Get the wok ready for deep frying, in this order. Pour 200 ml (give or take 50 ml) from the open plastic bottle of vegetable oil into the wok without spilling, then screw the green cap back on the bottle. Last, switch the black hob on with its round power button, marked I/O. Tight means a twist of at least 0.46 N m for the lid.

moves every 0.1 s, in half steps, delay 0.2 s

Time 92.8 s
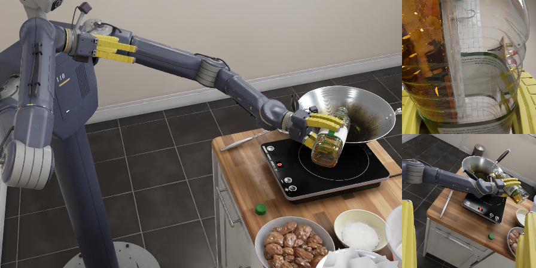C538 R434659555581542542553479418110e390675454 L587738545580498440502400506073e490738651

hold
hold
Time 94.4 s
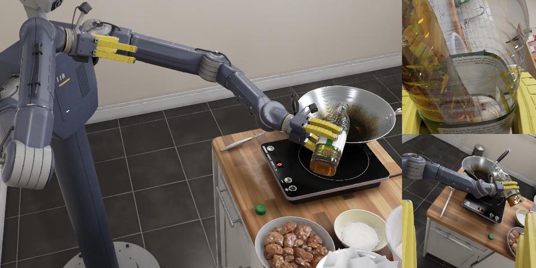C538 R434659555581542542553479418110e390675454 L587744545580507441489404473073e493729652

L471506495529508486500e507466515
R500502500500500500460 L457502504527514487500e509466533
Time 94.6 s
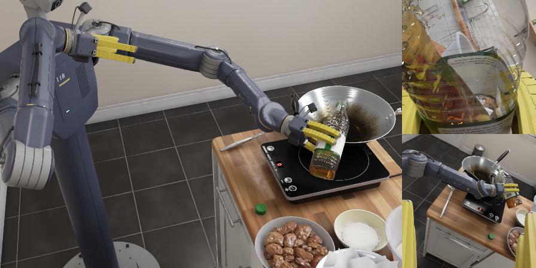C538 R434659555581542542553479418110e390675454 L586745544580510441483409462073e494725652

R508510497502502506460 L445502512525518487500e507466551
R521524493502504512460 L436500517525522485500e505466559
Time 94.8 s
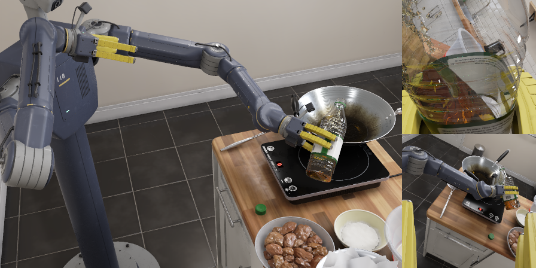C538 R434659555581542542553479418110e390675454 L582746544579512439476415453073e495721655

R537544490505508520500 L431498519523524486500e502466563
R550562485505512528500 L429498520521524487500e499466559
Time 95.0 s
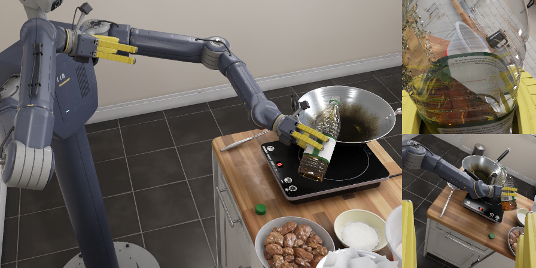C538 R435661555580544541553481417110e391676454 L575746546575514435468422446073e495717662

R563576481507516533460 L429498520520526485500e498468556
R573588477507518540468 L429498520520526483500e497470554
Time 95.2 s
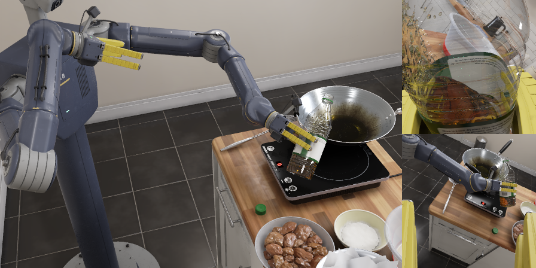C538 R440667553577550540552487415100e393680454 L568746548570516430459429443073e495714668

R576592476506520542500 L431496519520526483500e494472551
R578592476505524540500 L431496519519526481500e493474547
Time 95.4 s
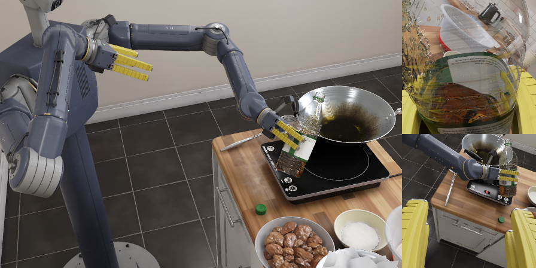C538 R447676551572559537548497412074e396684455 L560746550564517425449437442073e495710674

R578592476505526539500 L429498520517526482500e492478545
R576594476503526539500 L429502520516526480500e491482543
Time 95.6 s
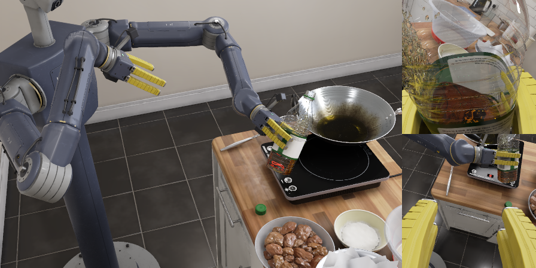C538 R456686548564569533540506409069e399688457 L552746553558519421439446442073e494707679

R576592476500528538500 L431510519516528480500e491492541
R578592476500530536500 L432514519514528478500e490500539
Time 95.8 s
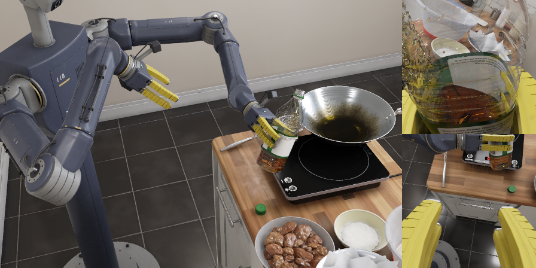C538 R465696546556578529530514406062e403692459 L544747555552520417430454445073e493705684

R578592476497530535500 L434522518512528479500e489510537
R578592474495530535500 L434528518512528479500e489518535
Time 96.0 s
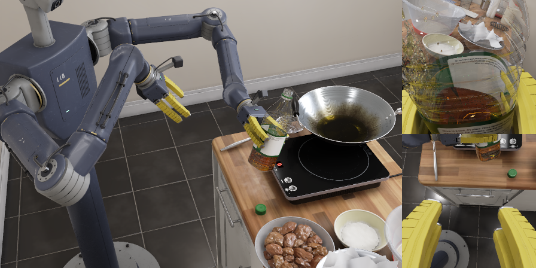C538 R473707543546585524518517403062e408694462 L537748557545521414421464450073e492705688

R576590476493532536500 L435530520511528477500
R576590476493532534500 L437532519511528477500
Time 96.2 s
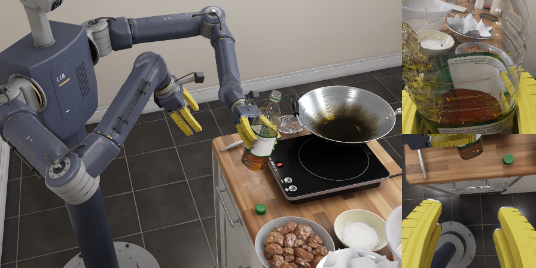C538 R482717540536591519504518402062e413695467 L529751559538522410414473457073e491706692

R578590476489532531500 L446536516509526478500
R578592476489532529500 L457542510508524480500
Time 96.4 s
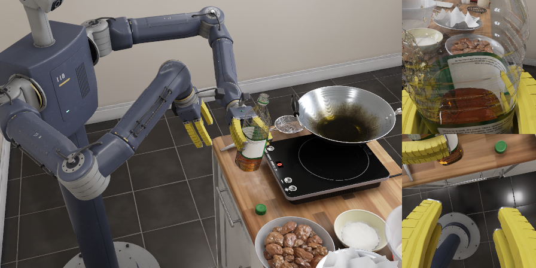C538 R490727537524596513490516402062e419696473 L522755562531523408408483465073e490709696

R579590477489528523500 L471546508506518485500
R578590476489522518500 L483544506503514490500
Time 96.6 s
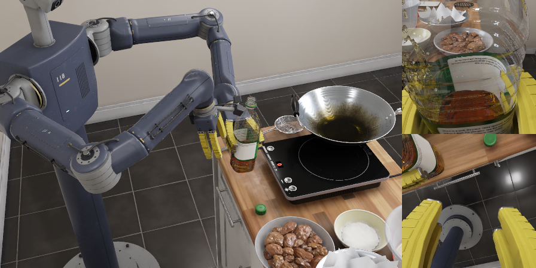C538 R499737534513599507477510403062e426697480 L517759563524524406404492473073e488715699

R580588475493516511500 L491536503502508493500
R579586477496510506500 L499528503
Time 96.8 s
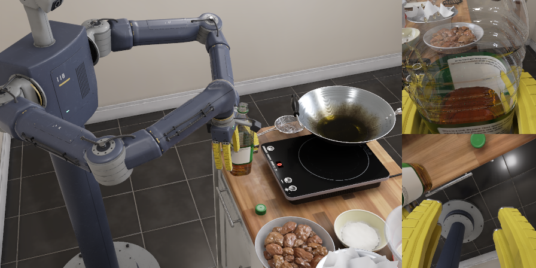C538 R507748532504600503467504406062e432700489 L514764564519524405402498479073e486722700

R569580479 L500518500
R560566484 L500510500
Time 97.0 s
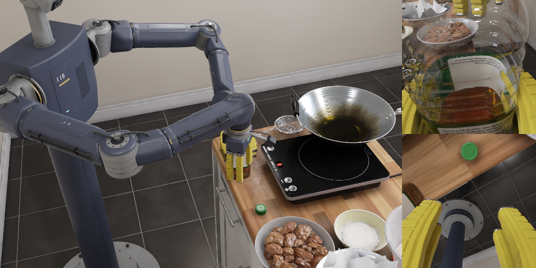C538 R516758529500600501462501408062e438704498 L514768564518524405402500482073e485727701

R544546487
R529528492
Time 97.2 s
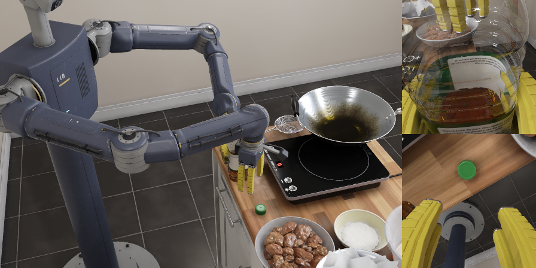C538 R523766527498600501461500408062e441707506 L514770564518524405402500482073e485728701

R516514497
hold
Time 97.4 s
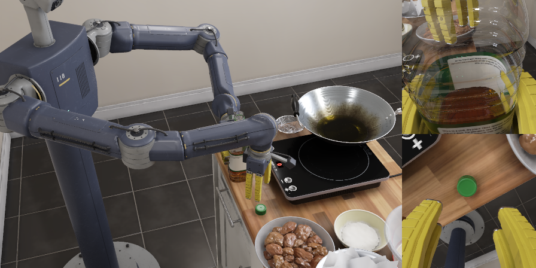C538 R527770526499600501461500408062e443709511 L514770564518524405402500482073e485728701

hold
hold
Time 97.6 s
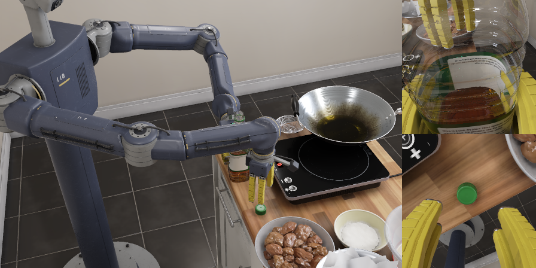C538 R528772526499600501461500408062e443709512 L514770564518524405402500482073e485728701

hold
hold
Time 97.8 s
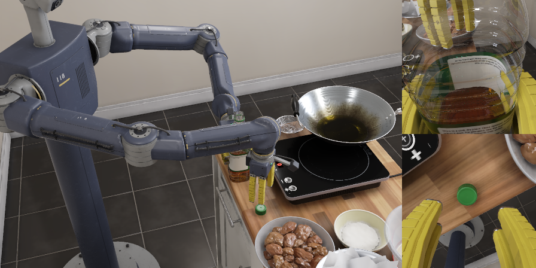C538 R528772526500600500461500408062e443709512 L514770564518524405402500482073e485728701

hold
hold
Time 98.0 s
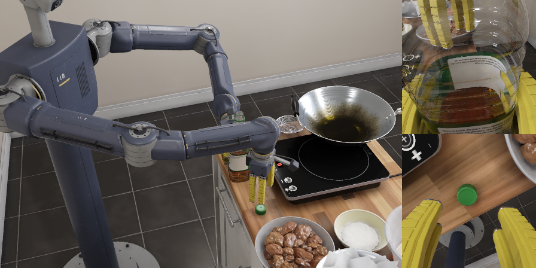C538 R528772526500600500461500408062e443709512 L514770564518524405402500482073e485728701

hold
hold
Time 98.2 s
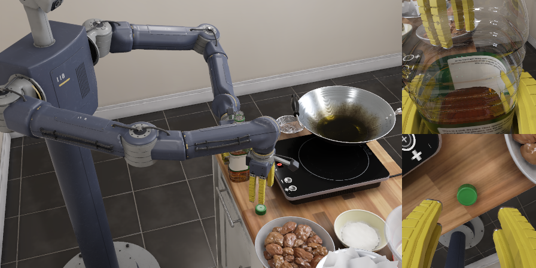C538 R528772526500600500461500408062e443709512 L514770564518524405402500482073e485728701

hold
hold
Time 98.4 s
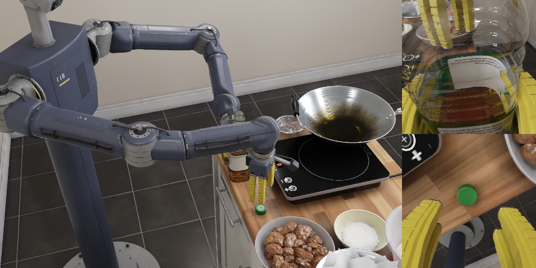C538 R528772526500600500461500408062e443709512 L514770564518524405402500482073e485728701

hold
hold
